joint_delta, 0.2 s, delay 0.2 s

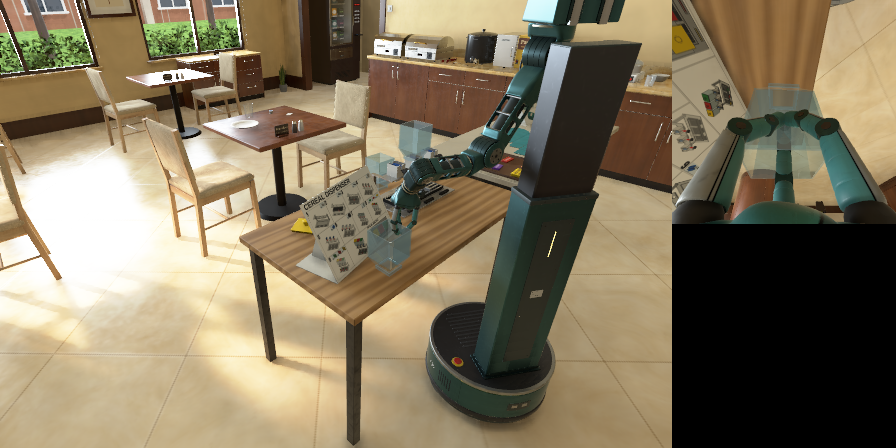R joints -109 28 68 -36 -96 -75, -17 470 902, -10 15 -98, -99 -7 9, 0, tips 0 -6 151, 6 4 152, -10 6 153. Torso joints 798. Base. Camera -1120 879 1613, 85 -14 -51, -18 -98 -2

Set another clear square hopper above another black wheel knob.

R545493674568401615522t500521486i474485478m529483477 B500500500
